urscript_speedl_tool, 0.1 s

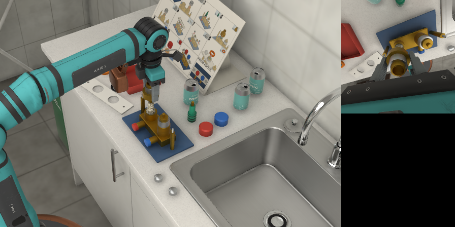R -44 1185 1286, 0 100 0, 44 0 -90, 53. Camera 1335, 1 71 71, 100 -2 0

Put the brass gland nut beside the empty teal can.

speedl(in_tool([0.141, -0.125, 0.107, 0.00, -0.02, 0.49]), a=5)
rq_move(156)
